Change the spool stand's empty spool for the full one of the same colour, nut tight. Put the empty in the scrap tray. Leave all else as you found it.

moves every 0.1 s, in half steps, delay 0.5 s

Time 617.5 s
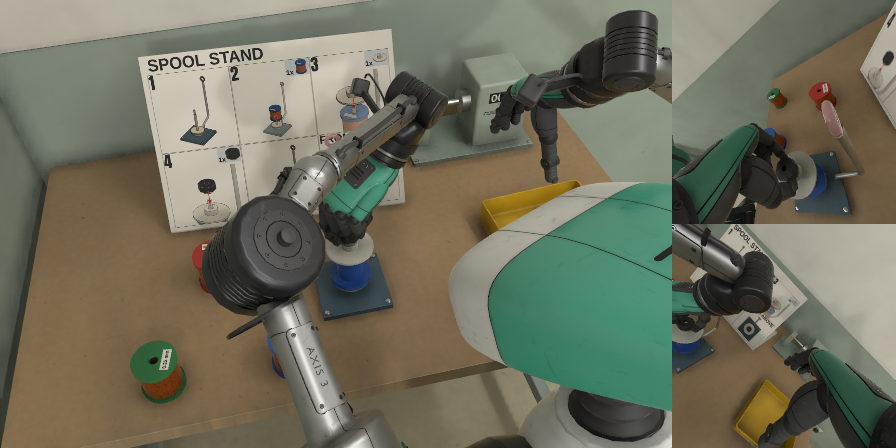C546 R557638415500600500460500592096t515488623i521606624m504606625r487607622l472604602e633641405 L497667407500600501580499560015t515475624i515434625m507455563r490458556l478458551e479612348

L500498500
Le507492496
L500496500
hold
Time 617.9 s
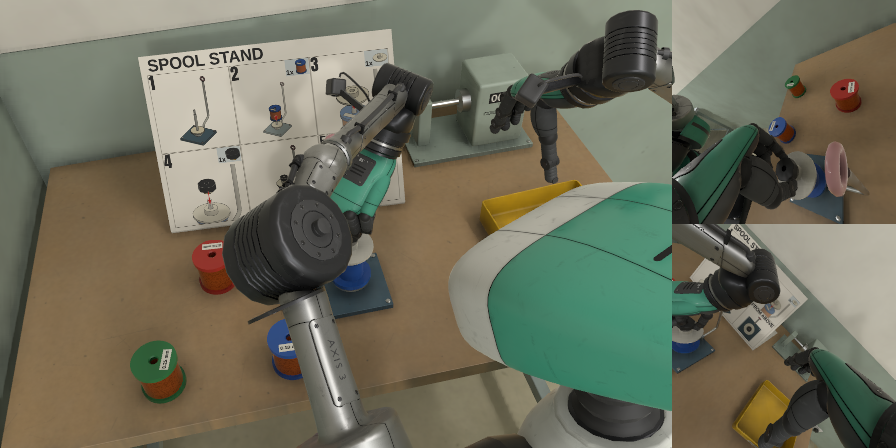C546 R557638415500600500460500592096t515488623i521606624m504606625r487607622l472604602e633641405 L497667407500600500565500576015t514475624i515434625m507455563r490458556l478458551e484610349

L500500500
hold
hold
hold
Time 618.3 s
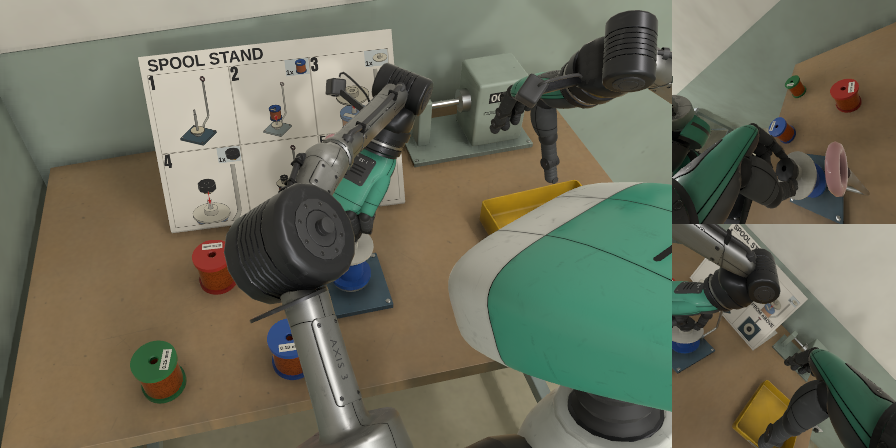C546 R557638415500600500460500592096t515488623i521606624m504606625r487607622l472604602e633641405 L497667407500600500565500576015t515475624i515434625m507455563r490457556l478458551e484610349

hold
hold
hold
hold
hold
hold
Lt501488497
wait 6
Lt501492498i501509498
Lt500498500i500503500
Lt500501500i500499500
Lt500501500i500499500
Lt500502500i500498500
Lt500502500i500498500
Lt500504500i500496500
Lt500502500m500501503r500501502l500501501
Lm500501506r500501504l501503503
Ll501502505
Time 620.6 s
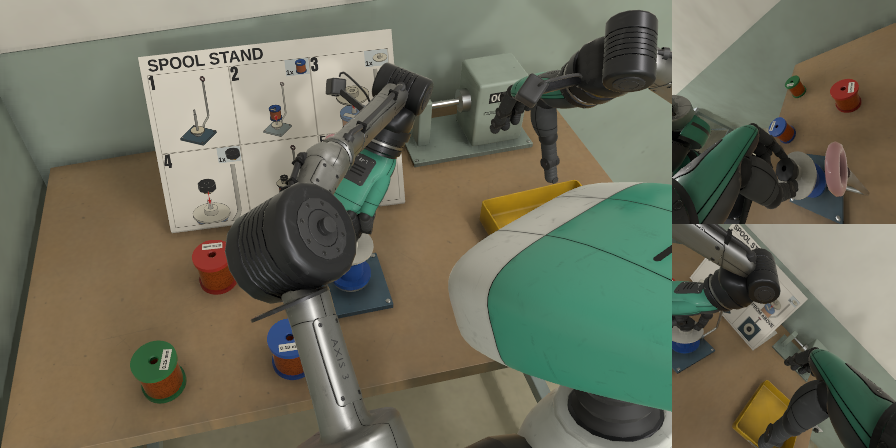C546 R557638415500600500460500592096t515488623i521606624m504606625r487607622l472604602e633641405 L497667407500600500565500576019t514477624i515431626m507455563r490457556l478458551e485609349

Lm499500506r500501506
Lm499500506l500500502
Lr500501504l500500502
Lr500500502
Lr500500502l501500502
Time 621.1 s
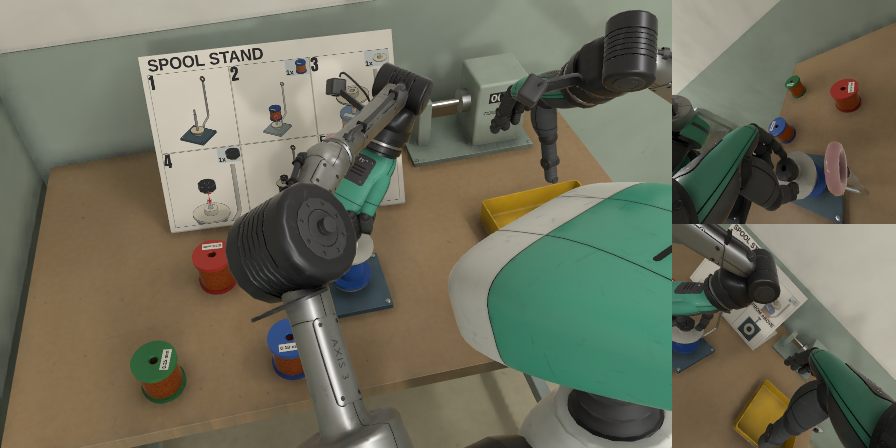C546 R557638415500600500460500592096t515488623i521606624m504606625r487607622l472604602e633641405 L497667407500600500565500576023t514480624i515428626m507456567r490458559l478461553e485609349

hold
L500500500500506500500l501500502
L500500500500528500500
L501498499500550500500l500500501
L501498499500560500500
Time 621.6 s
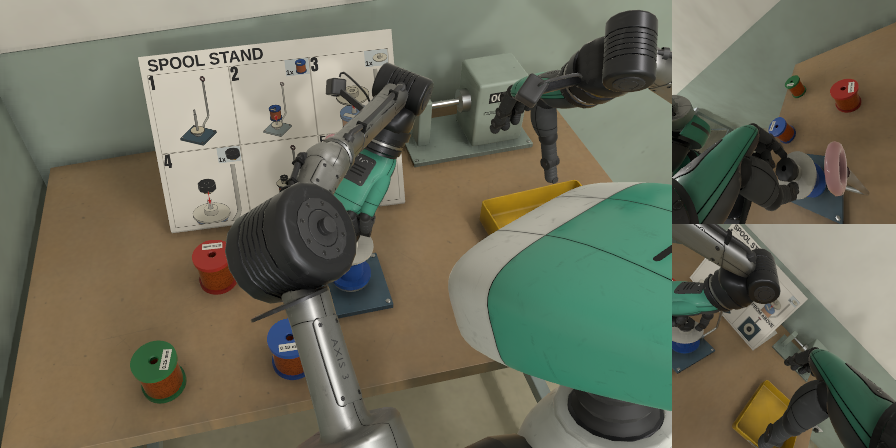C546 R557638415500600500460500592096t515488623i521606624m504606625r487607622l472604602e633641405 L497667407500600500565500576023t514480624i515427626m506456574r490459565l478461557e485609349

L501498499500562500500
L501498499500562500500
L499498499501562501500
L500500500503562500500
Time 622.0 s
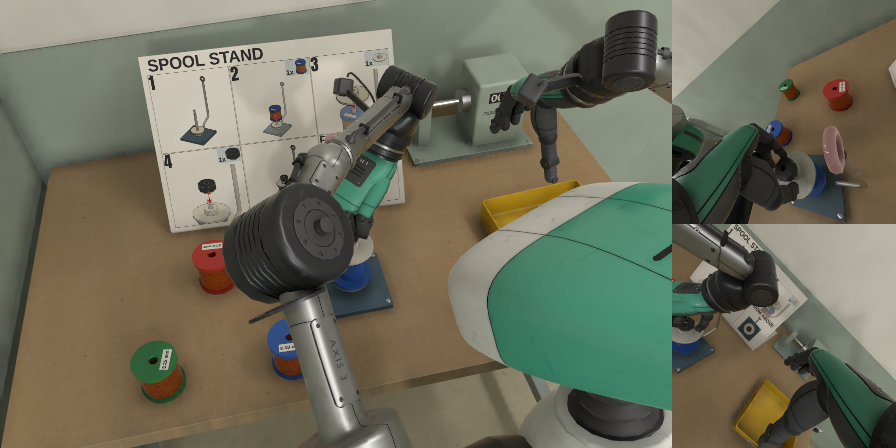C546 R557638415500600499460500592096t515488623i521606624m504606625r487607622l472604602e633641405 L497668407500600500575500567023t514480624i515427626m506456574r490459566l479461559e484609348

L500500500501562499500
L500498500500562500500
L499498499500562500500
L501498499500560500500
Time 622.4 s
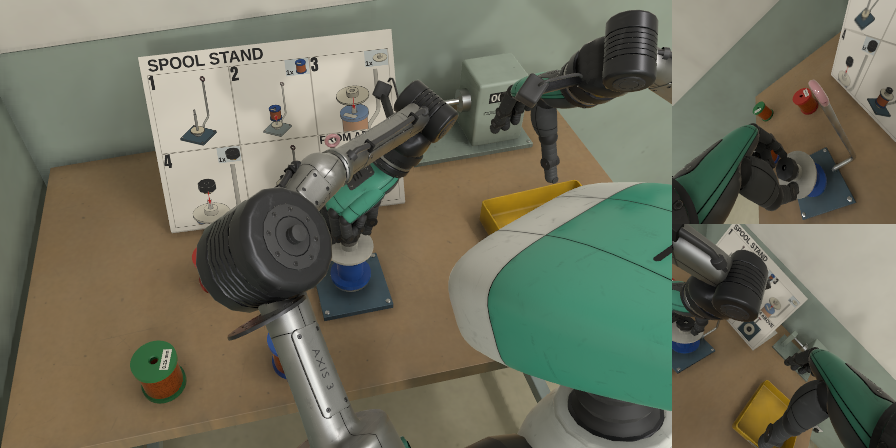C546 R557638415500600499460500592096t515488623i521606624m504606625r487607622l472604602e633641405 L497667407500600500597500526023t514480624i515427626m506456574r490459566l479461559e479605343

L501500499501560501500
L500500497503562500500
L499498499501562499500
L499498499500562500500
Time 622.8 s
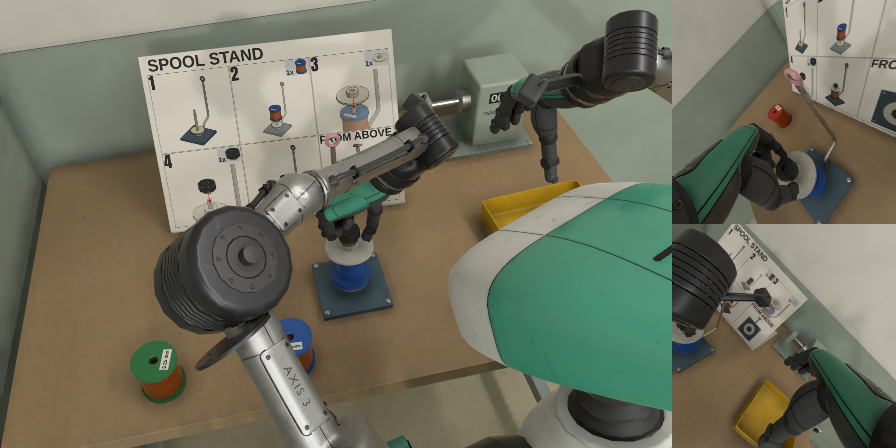C546 R557638415500600499460500592096t515488623i521606624m504606625r487607622l472604602e633641405 L497667407500600501598500479023t514480624i515427626m506456574r490459566l479461559e471604336

L500500500500562500500
L500500500501560499500
L500500500501560499500
L500500500500562500500
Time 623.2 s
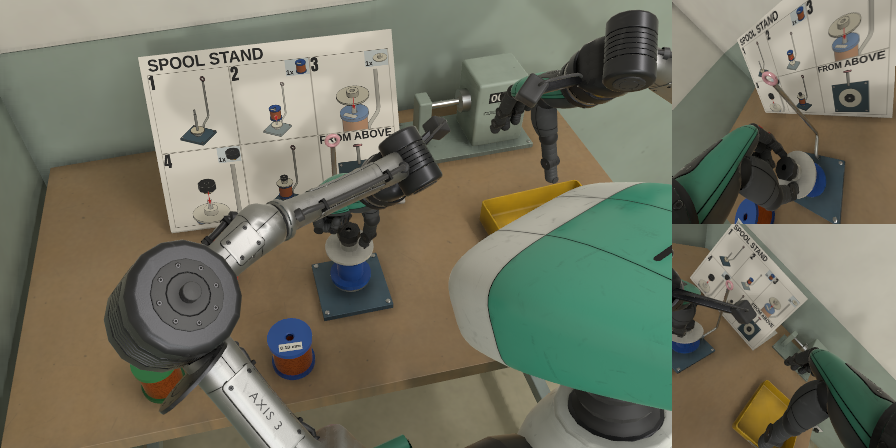C546 R557638415500600500460500592096t515488623i521606624m504606625r487607622l472604602e633641405 L497667407501600501575500433023t514480624i515427626m506456574r490459566l479461559e458607326

L500500500500562500500
L500500500500562500500
L499498499500562500500
L499498499501562499500
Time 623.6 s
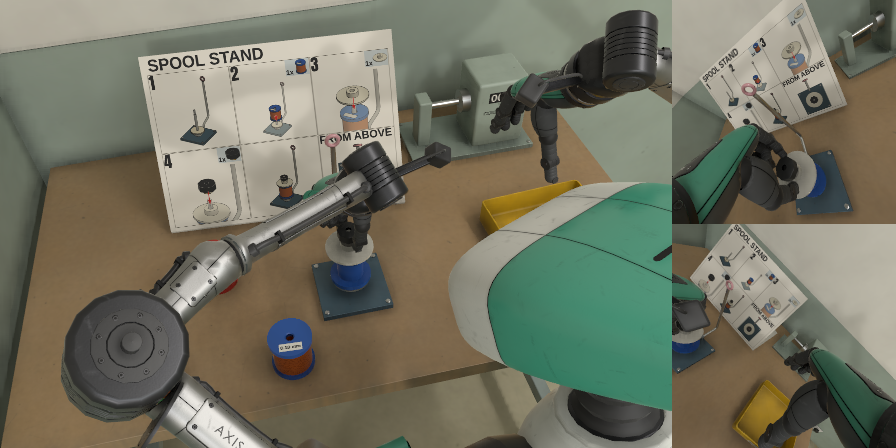C546 R557638415500600500460500592096t515488623i521606624m504606625r487607622l472604602e633641405 L497667407501600501543500410023t514480624i515427626m506456574r490459566l479461559e451612321

L499500499501562499500
L500500500500562500500
L500500500500562500500
L500500500500556500500
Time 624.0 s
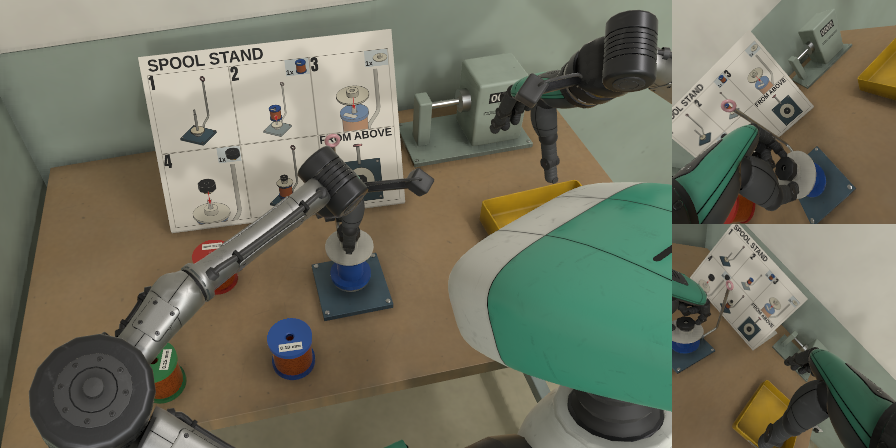C546 R557638415500600500460500592096t515488623i521606624m504606625r487607622l472604602e633641405 L497667407501600500497500400023t514480624i515427626m506456574r490459566l479461559e444620315

L500500500500534500500
hold
L501498499500502500500
hold
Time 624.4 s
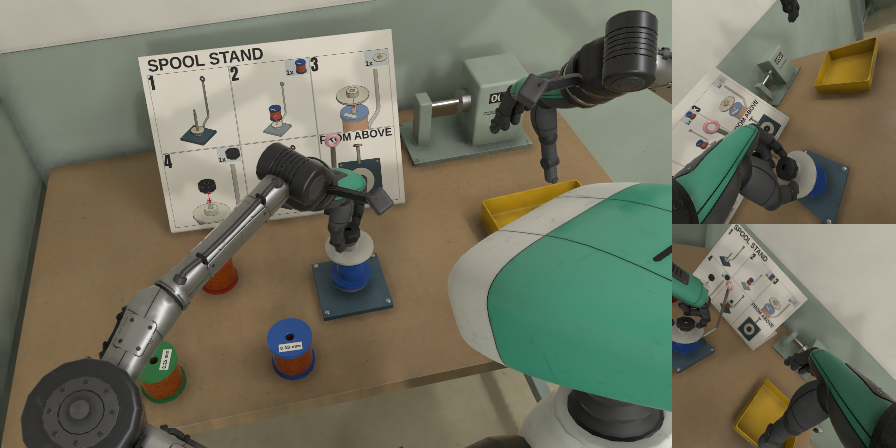C546 R557638415500600500460500592096t515488623i521606624m504606625r487607622l472604602e633641405 L497667407501600500453500412023t514480624i515427626m506456574r490459566l479461559e440627314

L500500500
hold
hold
Lt501499500i500502500
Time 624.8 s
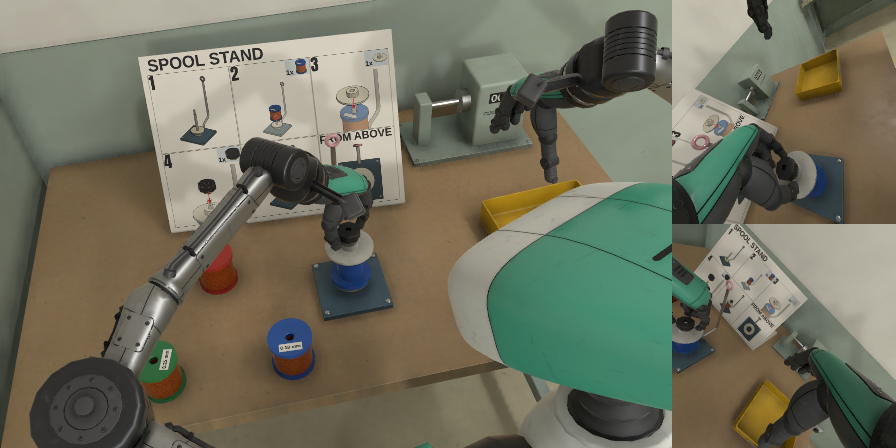C546 R557638415500600500460500592096t515488623i521606624m504606625r487607622l472604602e633641405 L497667407501600500436501424023t514480624i515427626m506456574r490459566l479461559e440631317

Lt501495500i500507500
hold
Lt500495500i500507499
Lt500496500i500502499
Lt500497499i500507498
Lt500493498i501511497m500500498r500500498l500500498
Lt501489497i502514496m500500497r500500497l501500497
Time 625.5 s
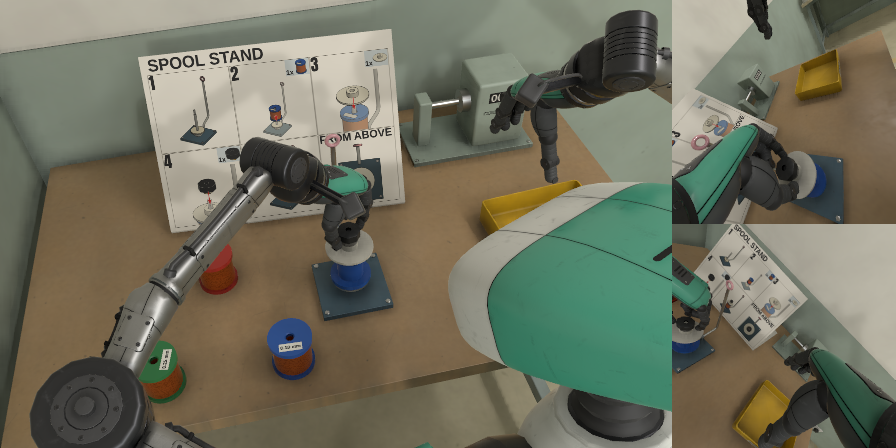C546 R557638415500600500460500592096t515488623i521606624m504606625r487607622l472604602e633641405 L497667407501600500436501424020t515478624i515429626m506456574r490459566l479461559e440631317

Li502514497m500500497
Lm500500497r500500497l501499497
Lm500500497r500500497
Lm500500497l500499498
Lm500500497r500500497l500500498
hold
Lm500500497r500499497l500499498
hold
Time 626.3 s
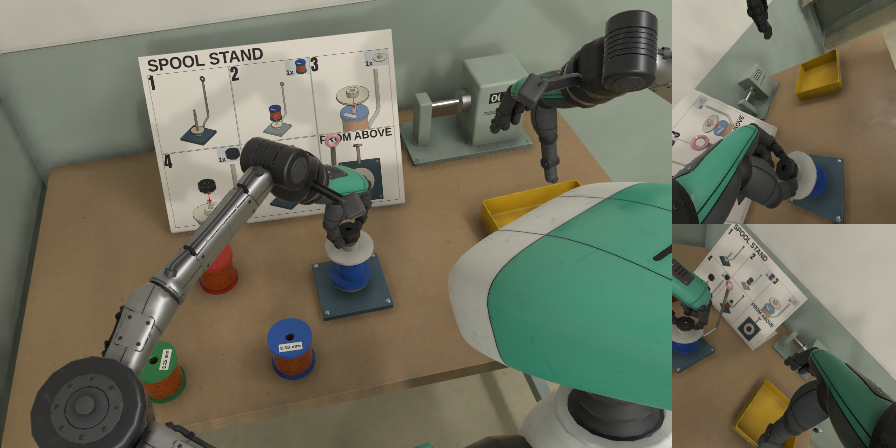C546 R557638415500600500460500592096t515488623i521606624m504606625r487607622l472604602e633641405 L497667407501600500436501424015t515475624i515434626m506456570r490460563l479461556e440631317

Lm500500497r500499498l500499498
hold
hold
L499498499500494500500m500499499r500499499l500499500
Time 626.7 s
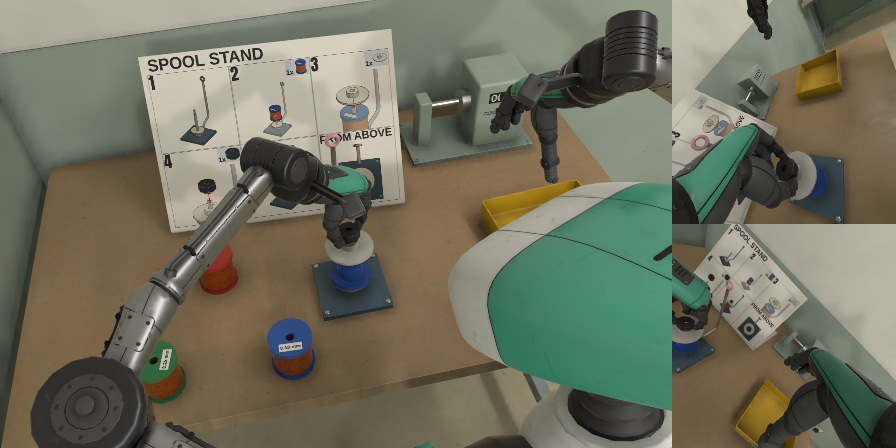C546 R557638415500600500460500592096t515488623i521606624m504606625r487607622l472604602e633641405 L497667407501600500436501424015t515475624i515434626m506456567r490460559l479460553e440631317

L499500499500466500500
L500500500500438500500
L500498500500426500500
L501498499500424500500
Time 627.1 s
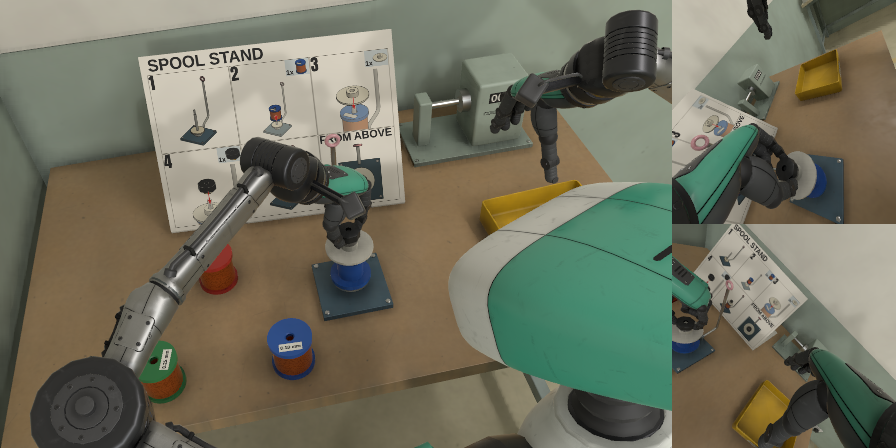C546 R557638415500600500460500592096t515488623i521606624m504606625r487607622l472604602e633641405 L497667407501600500436501424015t515475624i515434626m506456563r490459557l478459551e440631317

L500500500500420500500
L500500500500420500500
L501498499500420500500
L501498499499418501500
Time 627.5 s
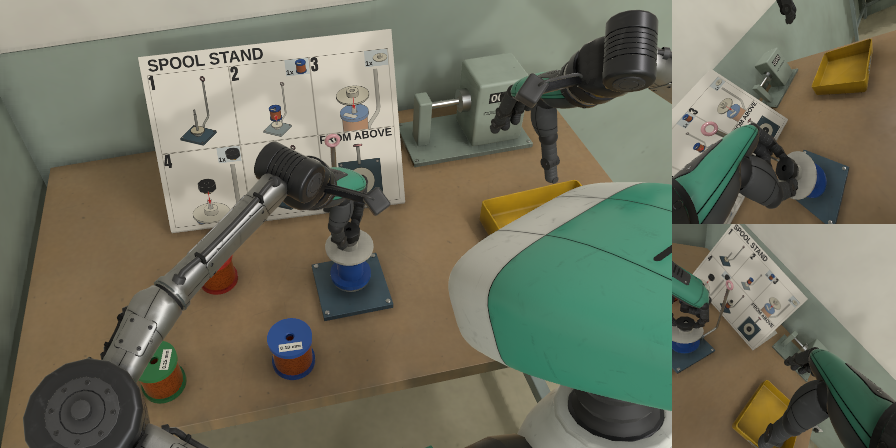C546 R557638415500600500460500592096t515488623i521606624m504606625r487607622l472604602e633641405 L497667407501600500462501408015t515475624i515434626m506455562r490458556l478458551e440629315

L500498500499418501500
L500498500500420500500
L501498499499420499500
L501500499499420499500
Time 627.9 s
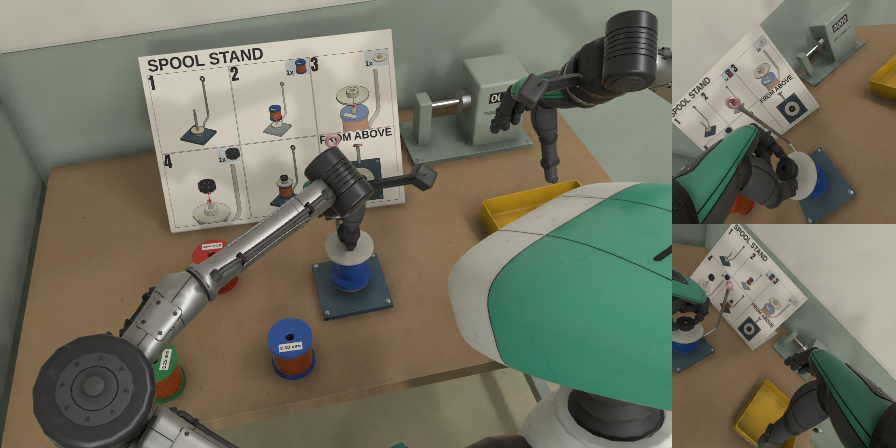C546 R557638415500600500460500592096t515488623i521606624m504606625r487607622l472604602e633641405 L497667407501600501519501402015t515475624i515434626m506455562r490458556l478458551e444622317

L501500499497420500500
L501498499497420500500
L501500499497420500500
L501500499500426500500
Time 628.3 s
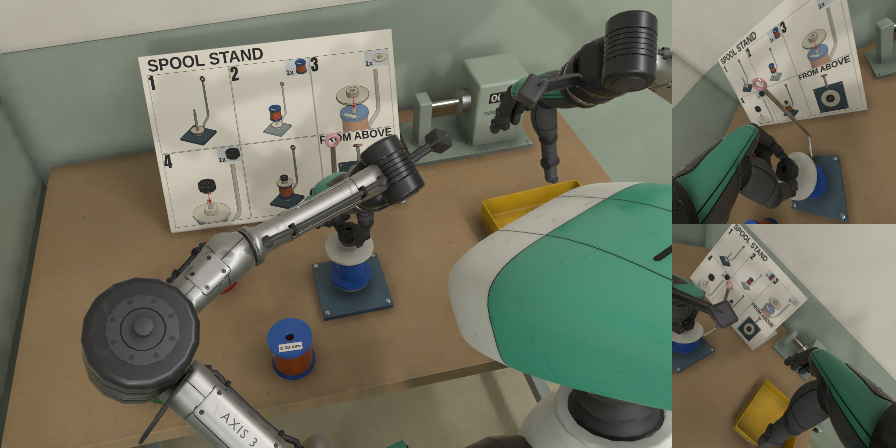C546 R557638415500600500460500592096t515488623i521606624m504606625r487607622l472604602e633641405 L497667407501600502571501430016t515475624i515435626m506455562r490458556l478458551e452615327

L501498499500432500500
L501500499499434499500
L501500499499436499500
L501498499500438500500
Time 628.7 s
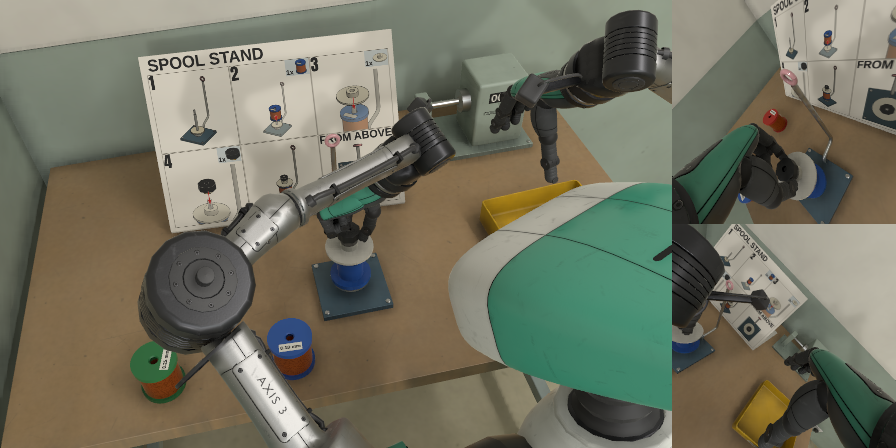C546 R557638415500600500460500592096t515488623i521606624m504606625r487607622l472604602e633641405 L497667407501600501598500482016t515476624i515435626m506455562r490458556l478458551e463613338

L501498499500440500500
L501498499500440500500
L500498500500448500500
L501498501500470500500
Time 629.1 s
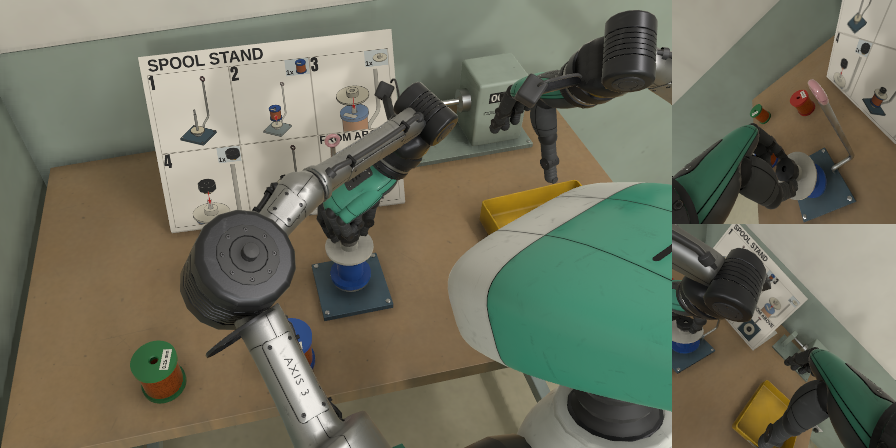C546 R557638415500600500460500592096t515488623i521606624m504606625r487607622l472604602e633641405 L497667407500600501594499533016t515475624i515435626m506455562r490458556l478458551e471615346

hold
hold
L500500500500500500500
L500498500
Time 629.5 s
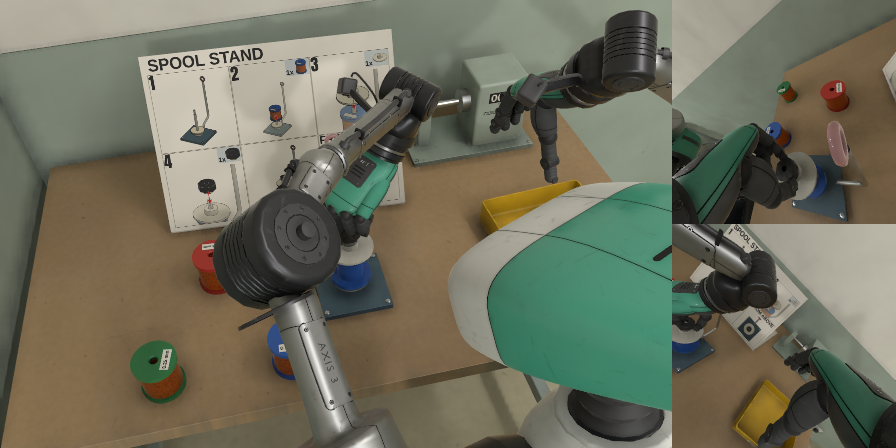C546 R557638415500600500460500592096t515488623i521606624m504606625r487607622l472604602e633641405 L497667407499600501570500571016t515475624i515435626m506455562r490458556l478458551e481611348

hold
Le510490496
L500496500
L501496499
L500500500
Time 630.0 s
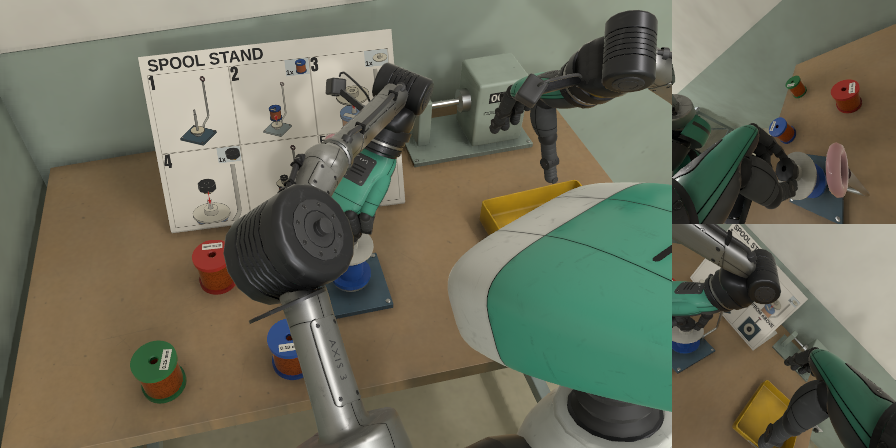C546 R557638415500600500460500592096t515488623i521606624m504606625r487607622l472604602e633641405 L497667407499600500564500577016t514475624i515434626m506455562r490458556l478458551e484610349

hold
hold
hold
hold
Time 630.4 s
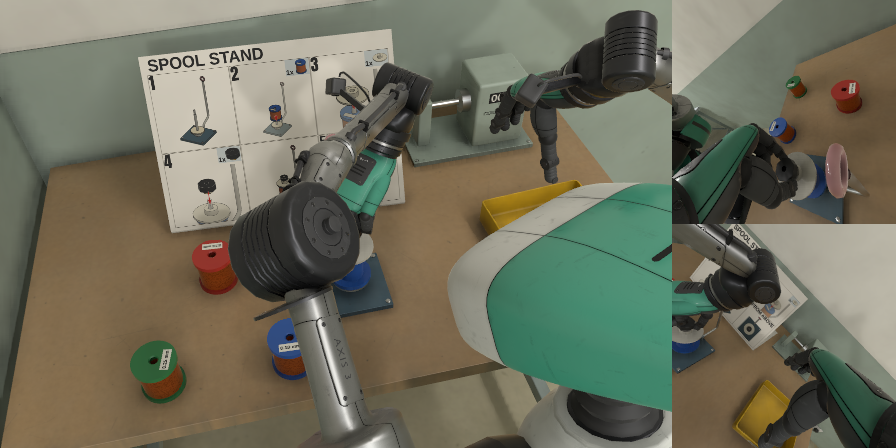C546 R557638415500600500460500592096t515488623i521606624m504606625r487607622l472604602e633642405 L497667407499600500564500577016t514475624i515434626m506455562r490458556l478458551e486609349

hold
Lt503488498i502512497r500499499
hold
hold
L500498500t501489497
R500500500
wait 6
Lt501493499i501508498
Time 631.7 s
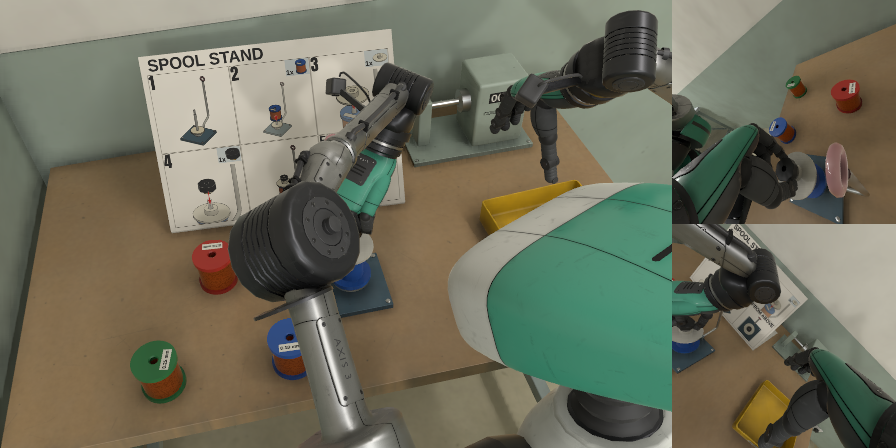C546 R557638415500600500460500592096t515488623i521606624m504606625r487607622l472604602e633642405 L497667407499600500564500577017t514476624i515433626m506455562r490457556l478458551e485609349

Lt500498500i500502500
Lt500501500i500499500
Lt500501500i500499500
Lt500502500i500498500
Lt500502500i500498500
Lt500504500i500494500m500501503r500501502l500501501
Lt501502500i500495499m500501507r500504503l501502505
Lt501500500i500497499m500502507r500501505l500501503
Lm500500506r500501504l501502505
Lm500500505r500499505l501501504
Lr500501505
Ll500500502
Li500501500m500500501
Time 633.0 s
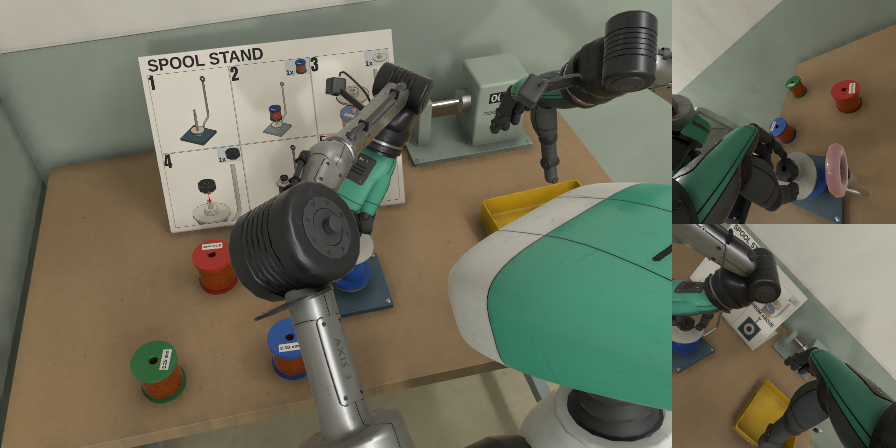C546 R557638415500600500460500592096t515488623i521606624m504606625r487607622l472604602e633642405 L497667407499600500564500577023t514480624i515427626m506456567r490459558l478460554e485609349

Lr500500501l500500501
hold
L501500499500508500500
L501500499500530500500
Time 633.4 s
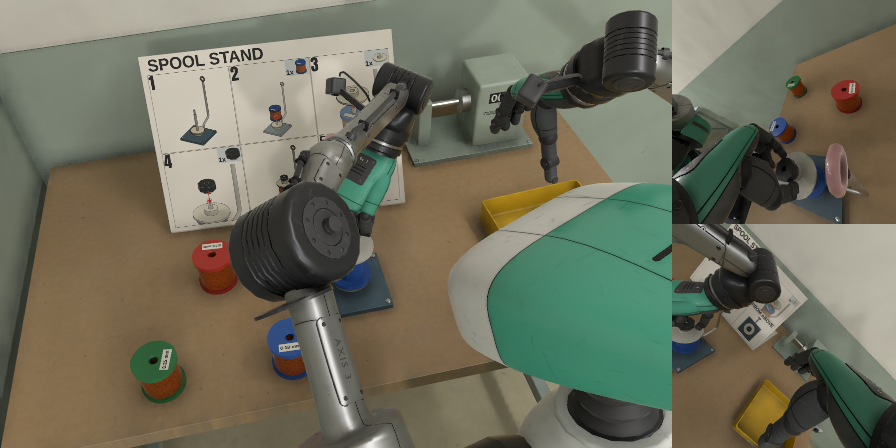C546 R557638415500600500460500592096t515488623i521606624m504606625r487607622l472604602e633642405 L497667407499600500564500577022t515479624i515427625m506457573r490460564l479461558e485609349

L500500500500552500500
L499498499500562500500
L500498497500562500500
L501498499501562501500
L501500499501562501500
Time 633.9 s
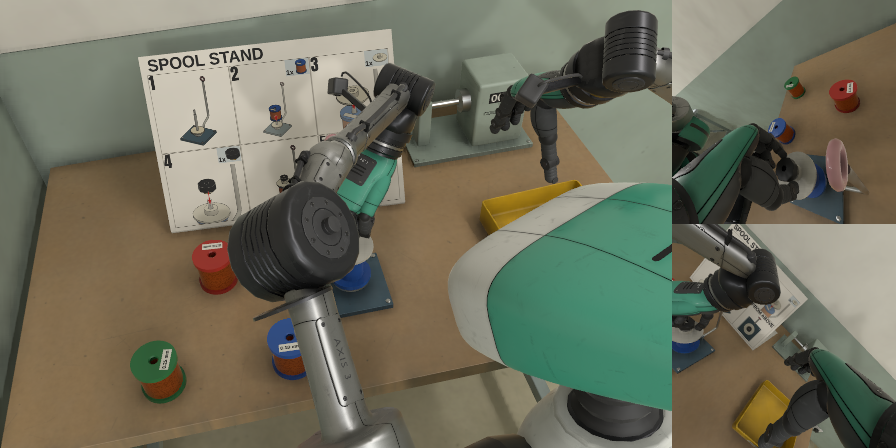C546 R557638415500600500460500592096t515488623i521606624m504606625r487607622l472604602e633642405 L497667407499600500568500574022t515479624i515427625m506457574r490460566l479461559e485609349

L500498500500562500500
L500498500500560500500
L500498500500560500500
L500500500501562499500
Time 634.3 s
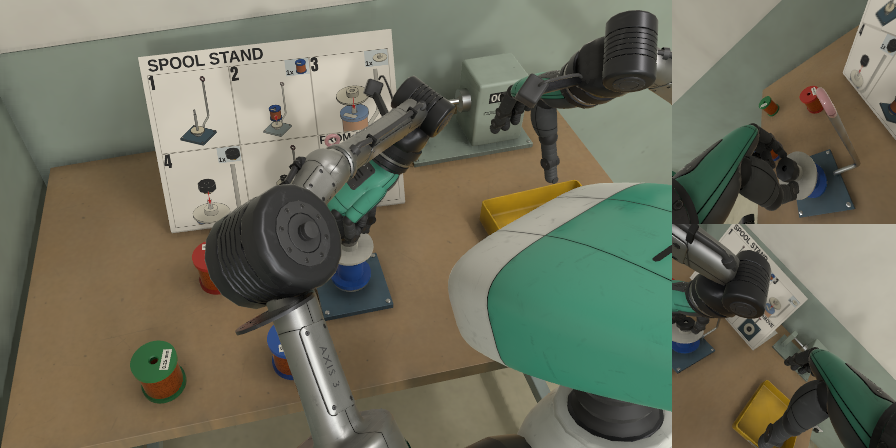C546 R557638415500600500460500592096t515488623i521606624m504606625r487607622l472604602e633642405 L497667407500600501593500537022t515479624i515427625m506457574r490460566l479461559e481605344

L500500500501562499500
L500498497501562501500
L500498497501562501500
L499500499501560499500
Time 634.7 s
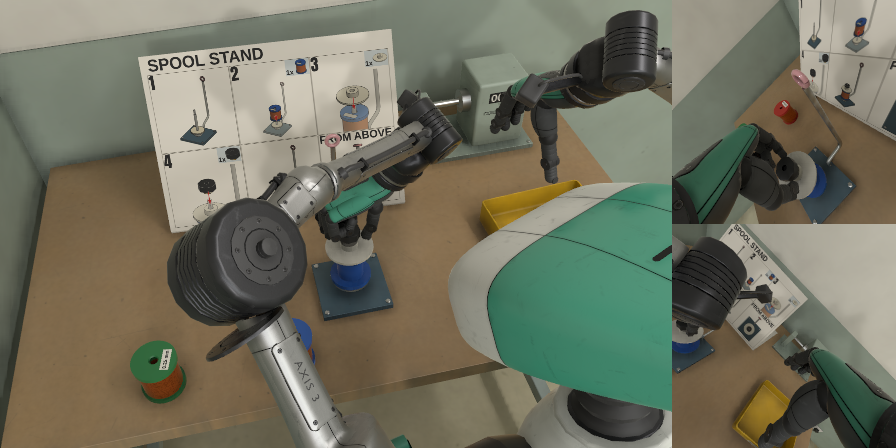C546 R557638415500600499460500592096t515488623i521606624m504606625r487607622l472604602e633642405 L497667407500600501600500491022t515479624i515427625m506457574r490460566l479461559e474603338

L500500500500560497500
L500500500500562500500
L500500500501562501500
L500500500501562499500
